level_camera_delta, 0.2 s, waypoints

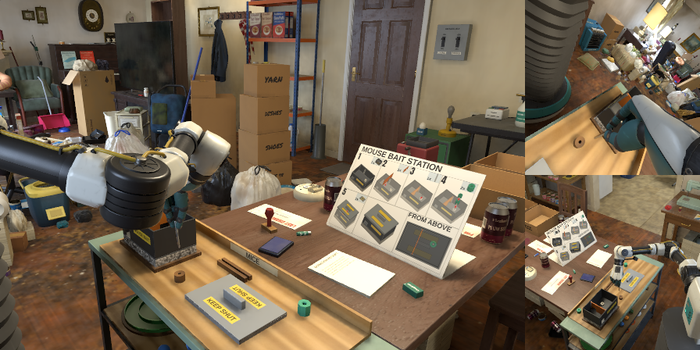R -212 437 927, 0 100 0, -89 1 45, 0, tips 15 38 124, 17 54 126, 6 44 66, -10 41 59, -22 40 53. Base. Camera 600, 0 32 95, 100 -1 0

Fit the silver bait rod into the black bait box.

R486460539501515500501t501509498i501490497m500500499r500500500l500500500 B500500500
